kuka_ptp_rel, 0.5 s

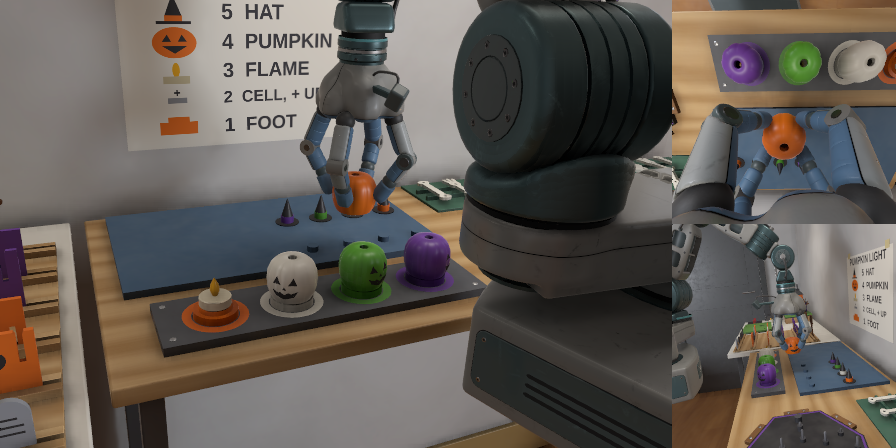R joints -66 88 20 112 0 47 -48, 462 12 111, 0 0 -100, 90 43 0, 50, tips 0 -34 156, 34 0 157, 0 35 157, -34 0 157. Torso joints 575. Camera -85 557 377, 67 -63 -38, -67 -74 4

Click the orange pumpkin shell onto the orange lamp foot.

PTP_REL {A1 -12.60, A2 -5.05, A3 -0.09, A4 0.10, A5 -0.02, A6 -0.06, A7 17.66}
GRIP(34.6)
